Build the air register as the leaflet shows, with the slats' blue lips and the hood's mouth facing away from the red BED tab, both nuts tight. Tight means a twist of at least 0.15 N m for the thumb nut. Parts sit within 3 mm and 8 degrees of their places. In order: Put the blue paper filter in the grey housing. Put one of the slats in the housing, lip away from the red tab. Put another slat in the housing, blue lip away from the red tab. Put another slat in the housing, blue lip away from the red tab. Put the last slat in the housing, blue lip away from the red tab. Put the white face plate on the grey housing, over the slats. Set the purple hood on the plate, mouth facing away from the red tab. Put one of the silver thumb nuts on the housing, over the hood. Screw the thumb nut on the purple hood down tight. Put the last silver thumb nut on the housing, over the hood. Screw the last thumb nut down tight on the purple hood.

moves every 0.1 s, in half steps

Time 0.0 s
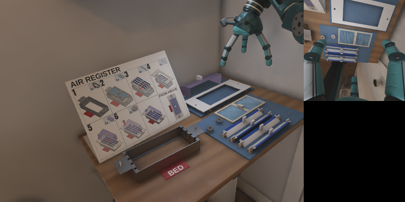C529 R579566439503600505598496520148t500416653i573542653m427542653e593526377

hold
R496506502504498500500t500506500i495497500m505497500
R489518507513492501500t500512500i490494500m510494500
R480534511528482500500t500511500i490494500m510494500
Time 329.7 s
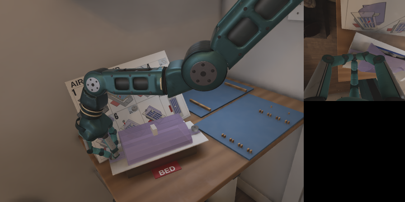C529 R456607376520598504596479519012t500487648i513507650m487508650e524538360

Rt500487506i509505503m492505503
Rt500485506i510506503m491505503
R504512498500484500500t500493503i504502502m490506505
R504508496500452500500t500500499m489506505
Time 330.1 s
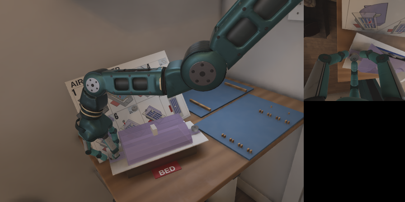C529 R456608376520598505595479523031t500473653i522512653m483510650e524538360

R504504496500446498500t500509499i494497500m495503503
R498494498500472500500t500514499i489494499
Rt500510500i492495499m503498499
R502500500t500506496i489494494m514492494
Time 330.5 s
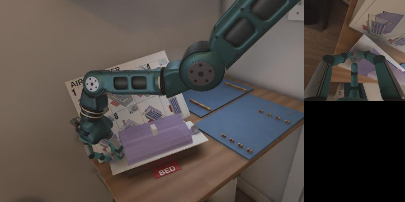C529 R456608376518598510587479545026t500482654i517510654m478513653e523538361

Rt500516489i477486484m527485485
Rt500526482i466481472m534480475
R500500500500500500500t500524485i470483477m527484481
Rt500518490i477487484m520488488
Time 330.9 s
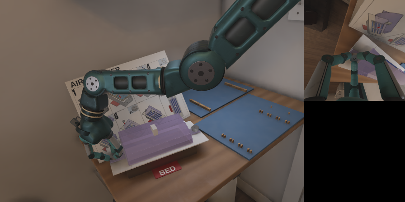C529 R456608376519598510587479545016t500483651i514508651m486508649e523537361

Rm520488487
Ri479488485m521488486
Rt500518489i478487484m522487485
Rt500519489i477487484m523487485
R502506498t500520489i476486483m524486484
R502510498t500521488i475486482m525486483
R502514500498506500500i475485481m526485482
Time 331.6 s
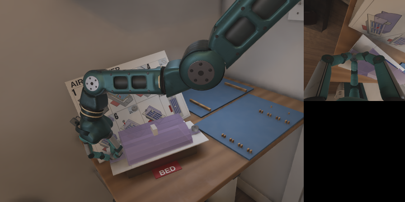C529 R456608376519598510587479545015t500483651i512507650m486508650e523537361

R502514500498516500500t500522487i474485480m526485481
R502514500500522500500t500523486i473484479m527484480
R502514498500526500500i473484478m528484479
R502514498500528500500t500523485i472484477m529483478
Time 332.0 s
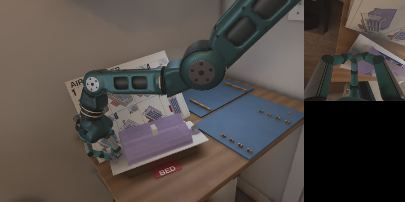C529 R456608376520598508591479534014t500484650i511507650m486508650e523537361

R502514498500528500500
R502514498500522500500
hold
hold
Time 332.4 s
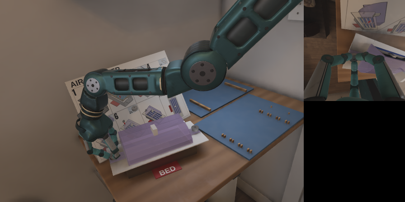C529 R456608376521598504596479519014t500484650i511506650m485508650e523538360

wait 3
Rt500520489i475486481m527484481
Rt500510496i487493492m515491492
R502512494500484500500t500497502i503502501m500500501
R504506492500452500500t500493503i509505503m494503503
R504504492500448500500t500506498i492495497m507496497
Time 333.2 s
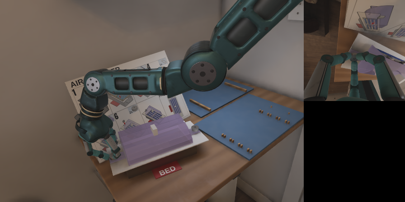C529 R456608376520598506594479528016t500482651i512507650m486508650e524538361

R504504496500470500500t500512495i486492493m510494495
Rt500507497i490494496m508495496
Rt500502499i495497499m501499500
Rt500503498m502499499
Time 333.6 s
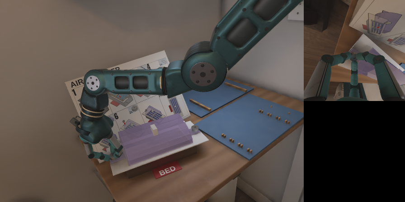C529 R456607376518598511586479546016t500481652i512507650m487508650e524538361

Rt500505498i494497498m504498499
Rt500507497i493496497m505497498
Ri492495496m506496497
R502510500t500508497i491495496m507495497
R502514500t500509496i490494495m508495496
R502516500498506498500t500510496i489493494m510494495
R502516500498518498500t500510495i488493493m511493494
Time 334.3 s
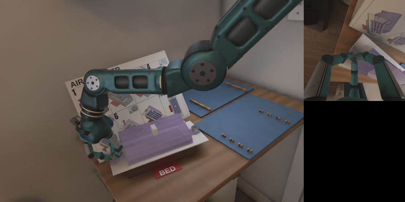C529 R456607376518598510587479546015t500482651i512507650m487508650e523537361

R502516500498524498500t500511495i487492493m512493494
R502516500500526500500t500512494i485492492m513492493
R502516498500528500500
R504516498500528500500t500514493i484491490m515491491
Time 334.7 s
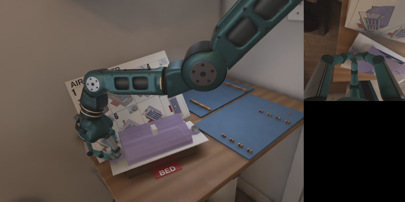C529 R456607376520598507594479528015t500482651i512507650m486508650e524538360

R502516498498522500500i483490490m516491491
R502516498498512498500t500515493i482489489m517490490
Rt500516492i481489488m518489489
R504516496500504500500t500517491i480488487m519489488
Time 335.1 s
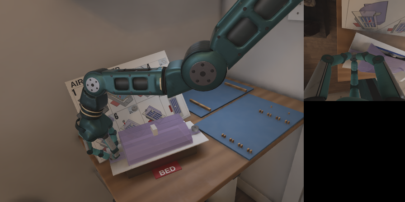C529 R456607376521598504596479520015t500482651i512507650m486508650e524538360

Ri479488486m520488487
Rt500518490i478487485m521488486
Rt500519490m522487486
Ri476486484m523487485
Rt500520489i475486483m524486484
Rt500518490i478487485m521488486
Rt500509496i489494494m511494494
Rt500498500i503502500m498501500
Rt500494501i509505502m494504502
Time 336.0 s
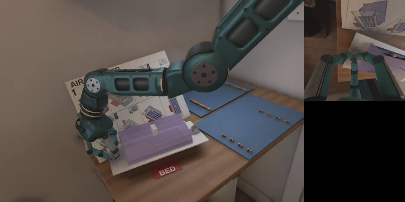C529 R456607376520598505596479519016t500481651i512507650m486508649e524538360

Rt500494502i510506503m493504503
Rt500495502i511506504m491505504
R500506498500482500500t500498501i508505503
R500494498500450500500i501501500m499501500
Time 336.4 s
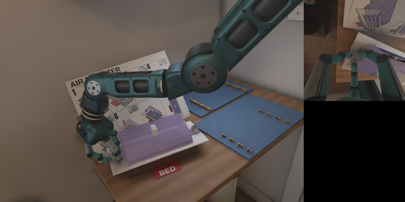C529 R456609375520598506593479529034t500476653i523513653m478513653e524539360

R502490498500448500500t500507499i493496499m506496499
R500494500500472500500t500512499i488493499m511493499
Rt500509500i489493500m511494500
Rt500507496i491495494m508495495
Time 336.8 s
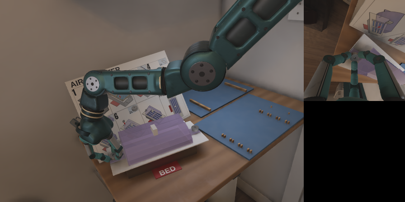C529 R456608375519598510586479546021t500482654i517510654m484509654e524538361

Rt500517489i478487484m521488485
Rt500527481i467481471m531482472
Ri468481474m530482475
Rt500524485i471483478m526485480
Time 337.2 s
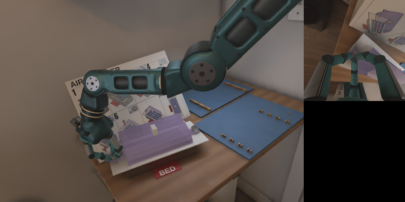C529 R456608375519598510586479546015t500483651i514508650m488507649e524538361

Rt500525485i474485481m524486482
Rt500525484i473484480m525485481
Rt500526484i472483479m526485480
Rm526484480
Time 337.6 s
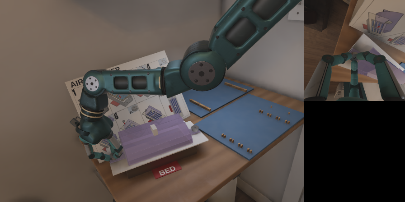C529 R456608375519598510586478546015t500483651i513508650m488507649e523537361

R500506500
R500512500
R500514500498506502500t500527483i473483479m526484480
R500514500498516502500i473483479m525484480
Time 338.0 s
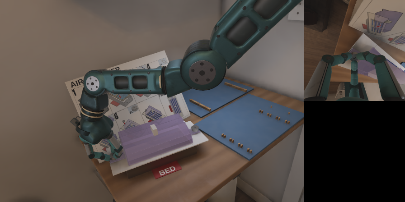C529 R456608375519598510587479544015t500483651i513508650m488507649e523537361

R500514500498524500500i473482479m525484480
R500514500500528500500i474483479m526483480
R500514500500528500500i474483479m526483480
R502514500500528500500i474483480m526483480
